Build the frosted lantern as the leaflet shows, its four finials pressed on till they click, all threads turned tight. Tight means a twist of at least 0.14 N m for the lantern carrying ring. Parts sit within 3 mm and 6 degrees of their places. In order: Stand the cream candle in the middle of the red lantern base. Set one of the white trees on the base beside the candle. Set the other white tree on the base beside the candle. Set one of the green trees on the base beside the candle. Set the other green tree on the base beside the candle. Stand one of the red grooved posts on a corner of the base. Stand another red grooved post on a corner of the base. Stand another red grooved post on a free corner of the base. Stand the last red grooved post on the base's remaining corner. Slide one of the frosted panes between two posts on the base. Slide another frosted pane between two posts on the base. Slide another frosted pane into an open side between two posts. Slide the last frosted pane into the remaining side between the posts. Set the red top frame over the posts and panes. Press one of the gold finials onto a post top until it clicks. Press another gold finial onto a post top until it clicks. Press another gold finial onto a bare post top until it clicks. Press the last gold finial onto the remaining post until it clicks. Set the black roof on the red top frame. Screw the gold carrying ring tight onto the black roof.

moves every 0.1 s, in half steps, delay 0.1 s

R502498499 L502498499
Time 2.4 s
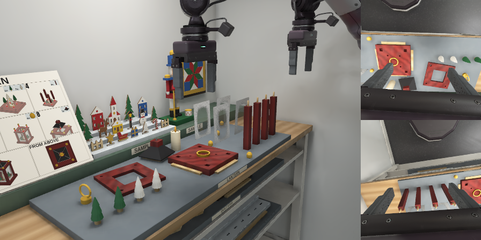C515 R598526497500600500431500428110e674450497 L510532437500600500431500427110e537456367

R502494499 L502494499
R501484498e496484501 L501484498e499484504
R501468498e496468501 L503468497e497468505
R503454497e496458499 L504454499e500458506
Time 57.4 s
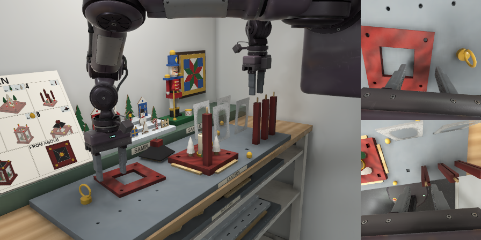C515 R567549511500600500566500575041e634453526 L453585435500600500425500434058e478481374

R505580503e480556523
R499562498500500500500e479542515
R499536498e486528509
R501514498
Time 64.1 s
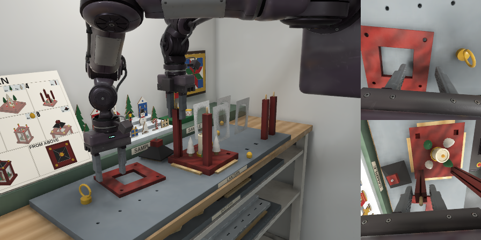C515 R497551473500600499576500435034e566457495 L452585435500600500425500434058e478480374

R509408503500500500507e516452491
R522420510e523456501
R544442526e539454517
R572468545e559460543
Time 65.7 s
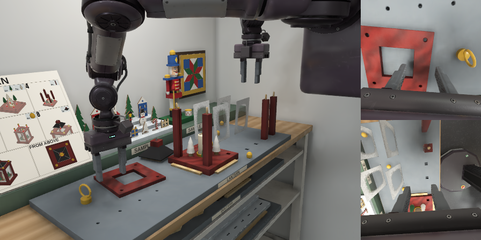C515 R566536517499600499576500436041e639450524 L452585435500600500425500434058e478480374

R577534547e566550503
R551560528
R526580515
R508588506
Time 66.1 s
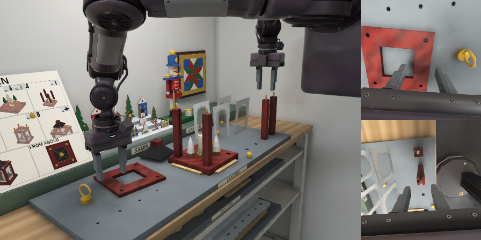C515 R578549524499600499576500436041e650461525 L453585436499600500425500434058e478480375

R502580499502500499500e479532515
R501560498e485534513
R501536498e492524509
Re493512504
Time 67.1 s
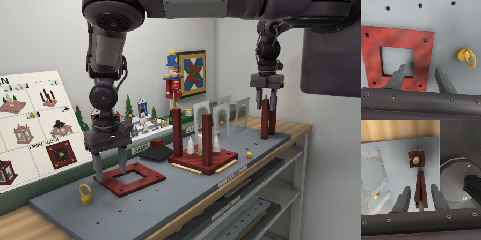C515 R578563525500600500576500436041e648468528 L452585435500600500425500434058e478480374

hold
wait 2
R501500498500500500460
hold
hold
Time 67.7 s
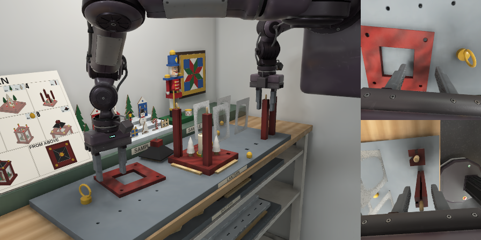C515 R578563524500600500577500436041e647468528 L452585435500600500425500434058e478481374

hold
hold
hold
R501486498
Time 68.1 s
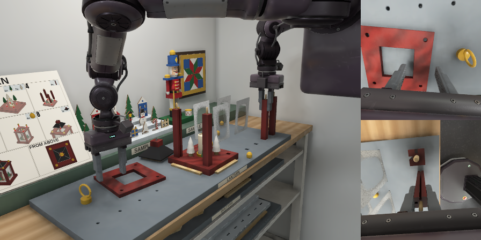C515 R578563524500600500577500436020e647468528 L452585435500600500425500434058e478481374

R501462498
R497440497500496500500
R493424496500488500500
R483430491500472500500
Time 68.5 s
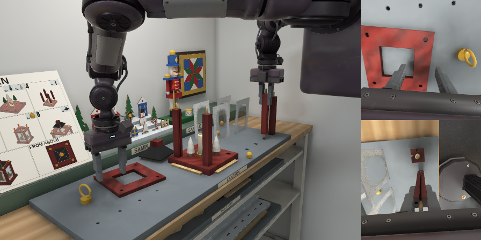C515 R577554524499600500578500437020e649466527 L452585435500600500425500434058e478480374

R469454482500454500500e461464502
R460478479500442500500e449462503
R456490478500436500500
R453494477500432500500
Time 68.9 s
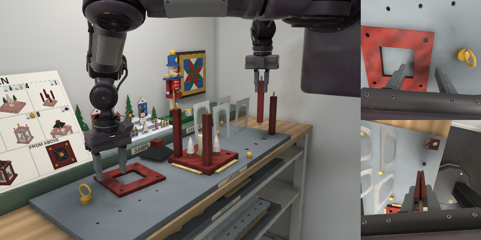C515 R570545521500600499595500470020e640458527 L452585435500600500425500434058e478480375

R453494475500432500500
R453494475501432502500
R455494476501432502500
R455496476500432500500e443476492
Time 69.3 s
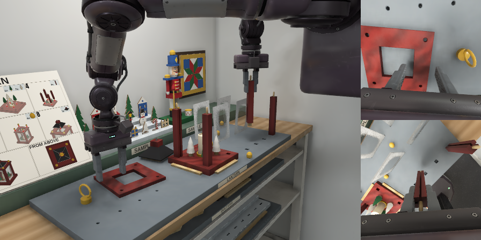C515 R559544515500600500598500522020e628454527 L452585435500600500425500434058e478480374

R455494476500432500500e440476489
R453494477501432502500e444480488
R453494477499432502500e445482485
R455494476500432500500
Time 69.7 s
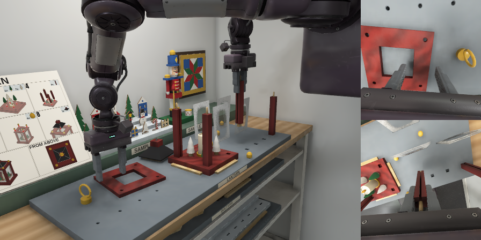C515 R549543510500600500573500568020e616449524 L452585435500600500425500434058e478480374

R455494476500432500500
R455494476500432500500
R455494476499432502500
R456494478499432502500
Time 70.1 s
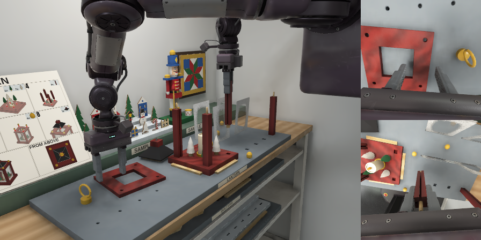C515 R538542505501600500529500596020e605446520 L452585435500600500425500434058e478480374

R456496478500432500500e447484470
R455496476500432500500
R455494476500432500500
R456494478501432502500
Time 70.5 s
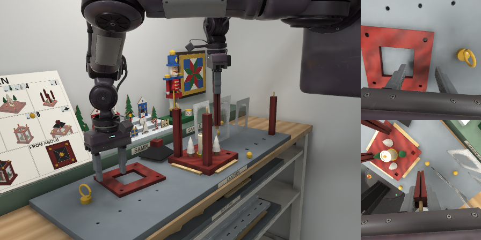C515 R528542500501600500478500598020e594443514 L452585435500600500425500434058e478480374

R456494478501432502500
R458502479500438500500
R463518482500446500500
R475532487500460500500
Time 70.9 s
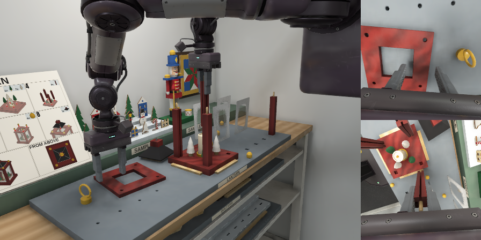C515 R517542496501600501434500575020e585442506 L452585435500600500425500434058e478480374

R490538495499478502500
R500532500499492502500
R504514501
hold
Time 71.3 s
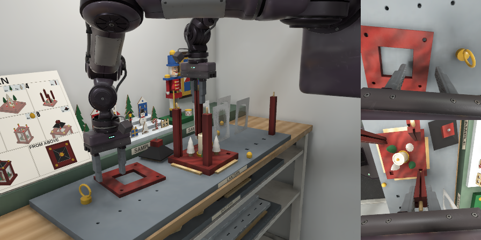C515 R515549494500600500424500565020e582445506 L452585435500600500425500434058e478480374

hold
hold
hold
hold
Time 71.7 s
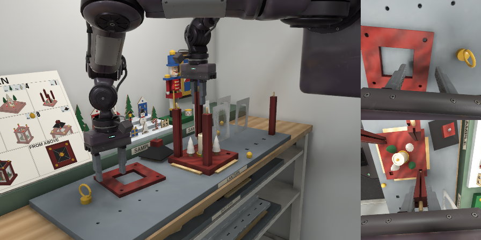C515 R514549494500600500424500565020e582445506 L452585435500600500425500434058e478480374

R505500503
hold
hold
hold
R504510499
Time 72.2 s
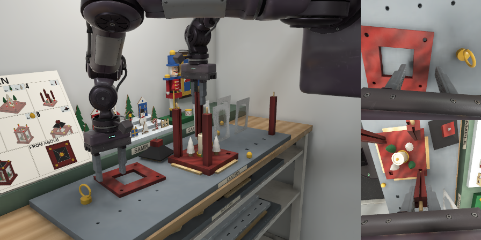C515 R515549495500600500424500565020e582445506 L452585435500600500425500434058e478480374

R504520499500498500500
R502524499e487524504
R502522499e488528508
R504518501
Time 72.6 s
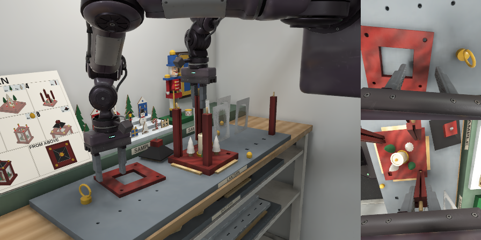C515 R515554494501600500423500564020e581449508 L452585435500600500425500434058e478480374

R504516501
R504518499
R502516499
R502508499
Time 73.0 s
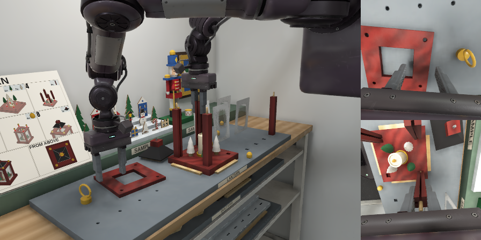C515 R515558494500600500423500564020e580451508 L452585435500600500425500434058e478480374

hold
hold
R502502501500500500514
hold
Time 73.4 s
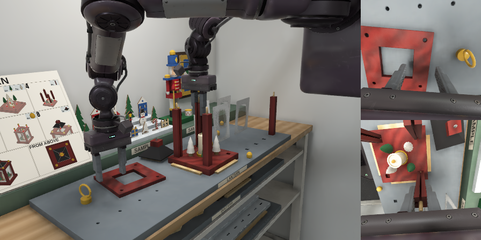C515 R515558494501600500423500564020e579451508 L452585435500600500425500434058e478480374

hold
hold
R504496499
R504474499
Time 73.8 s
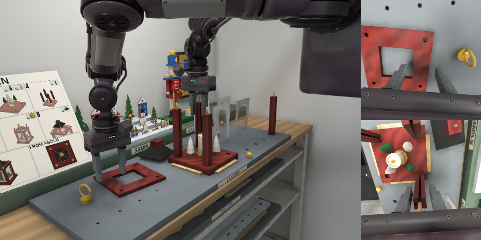C515 R515559494501600500423500564034e579452508 L452585435500600500425500434058e478480374

R504448499
R502422501
R507406502500502500507
R517412507500508500500
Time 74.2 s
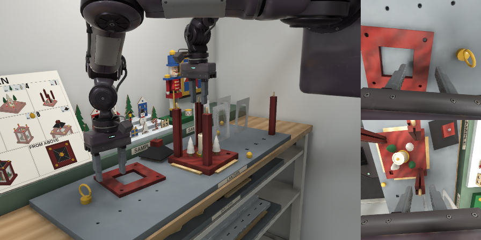C515 R515543495500600500424500565034e584443507 L452585435500600500425500434058e478480374

R535430519500518500500
R563458535500536500500
R589482550500552500500
R604498558500560500500
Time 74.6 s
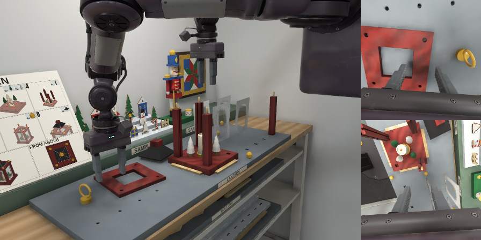C515 R530533503500600501448500585041e599439513 L452585435500600500425500434058e478480374

R609504561500564500500e595514542
R609506561499564498500e599516535
R606506558499562498500e597524529
R606506558500562500500e599530522
